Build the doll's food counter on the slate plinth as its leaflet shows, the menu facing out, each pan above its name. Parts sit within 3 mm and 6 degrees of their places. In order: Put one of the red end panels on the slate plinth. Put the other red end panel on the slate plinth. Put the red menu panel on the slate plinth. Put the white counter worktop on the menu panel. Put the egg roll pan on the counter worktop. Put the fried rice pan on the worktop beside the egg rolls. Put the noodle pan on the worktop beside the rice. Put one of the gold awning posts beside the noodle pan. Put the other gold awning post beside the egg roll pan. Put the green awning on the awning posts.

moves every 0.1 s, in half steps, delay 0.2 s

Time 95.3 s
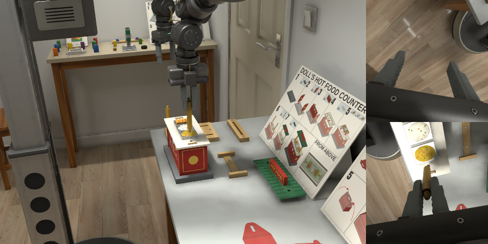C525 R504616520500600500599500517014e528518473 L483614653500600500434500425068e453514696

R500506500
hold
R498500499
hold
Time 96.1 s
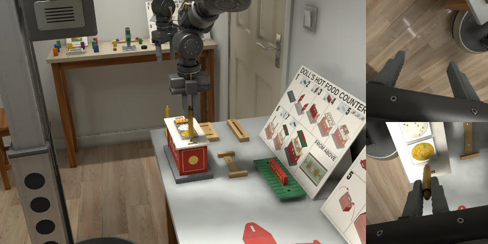C525 R504620520500600500599500517014e527521472 L483614653500600500434500425068e453514696

R501510498
R501510498
R500512500
R498512499
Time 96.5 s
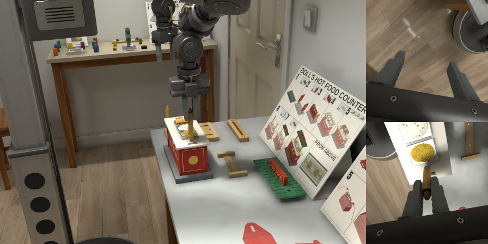C525 R504622520500600500599500517014e527522472 L483614653500600500434500425068e453514696

R499508502
R500504500
hold
hold
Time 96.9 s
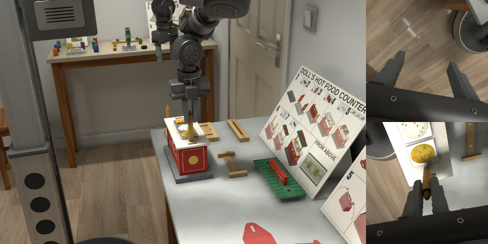C525 R504623520500600500599500517014e527524472 L483614653500600500434500425068e453514696

hold
R500500500
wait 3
R500500500500500500517
hold
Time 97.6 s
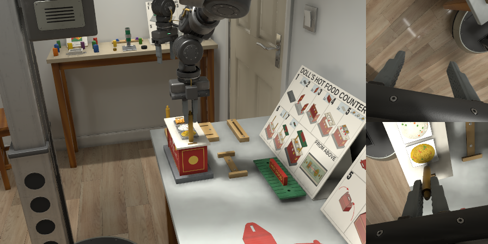C525 R504623520500600500599500517014e527524472 L483614653500600500434500425068e453514696

hold
hold
R500496500 L502498505
R500482500 L508492520
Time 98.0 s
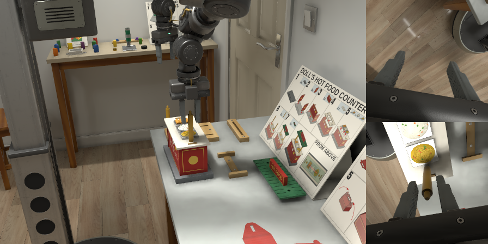C525 R504623520500600500599500517031e527524472 L483614653500600500434500425068e453514696

R500466500 L515482538
R498454499 L521474557
R498448504500498500514 L526470570
R497452512 L527470573
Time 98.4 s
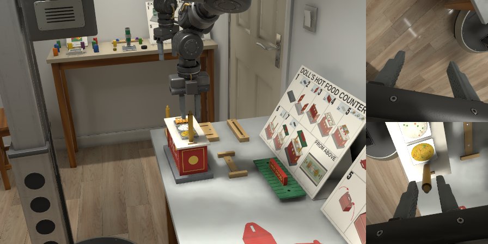C525 R504617520500600500599500517031e528519472 L486610661500600500434500425068e449511698

R493460528 L526472566
R486476556 L521480548
R480490582e511490597 L514486531
R475504597e505500614 L506494516
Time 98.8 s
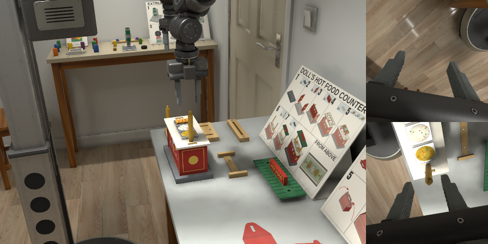C525 R502608527500600500598500518045e529513479 L491604674500600500434500425068e444508701

R471512604
R471520606
R471526604502500501500
R473530600
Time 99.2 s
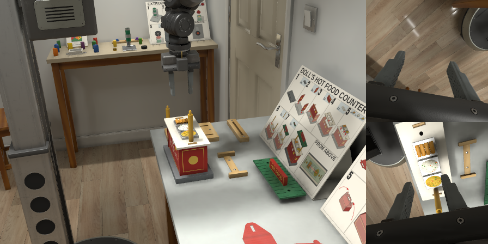C525 R498610546500600500598500518045e529514498 L492604677500600500434500425068e444507701

R473534600
R474538599e464528592
R474540599
R475544597
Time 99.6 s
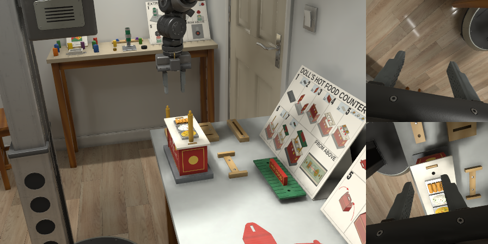C525 R491618570499600500598500517045e521523525 L492604676500600500434500425068e444507701

R476550591
R477558582
R484558570
R490550544e459550529
